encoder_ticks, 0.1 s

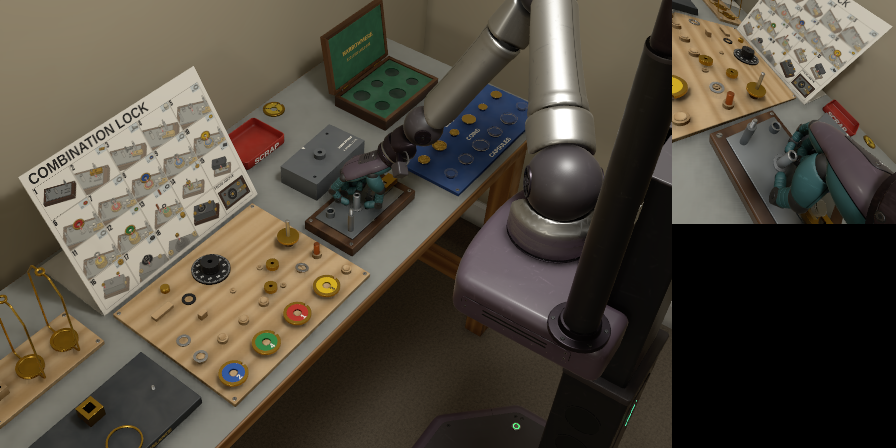R joints 55 66 34 110 -71 -7 6, 487 -74 18, -3 12 -99, 91 42 2, 18, tips 17 24 107, 17 69 109, 6 44 67, -10 41 59, -22 41 54. Torso joints 791. Base. Camera -231 985 1272, 41 -57 -71, -81 -59 0
2679,2804,2438,3298,1239,1969,2113,18,17,24,107,17,69,109,6,44,67,-10,41,59,-22,41,54,791,0,0,2048

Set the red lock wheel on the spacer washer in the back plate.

2678,2804,2437,3298,1239,1968,2113,16,17,25,106,18,69,108,7,44,72,-10,41,63,-22,41,57,791,0,0,2048
